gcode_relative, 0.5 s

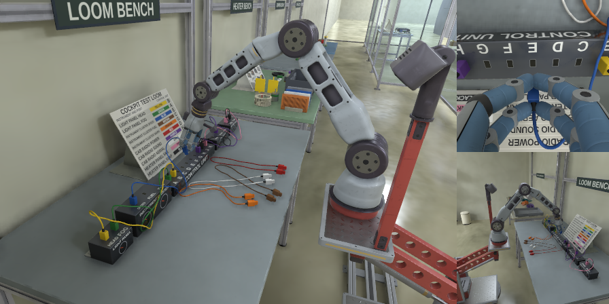R 938 -51 128, 31 0 -95, 0 100 0, 0, tips 18 -4 146, 18 6 146, -18 9 147, -18 -8 146. Base. Camera 421 1015 679, 27 -86 -44, -94 -33 4

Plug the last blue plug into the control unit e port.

G91 G1 X5.5 Y0.0 Z-5.0 A0.0 B-0.3 C0.0 S0.0
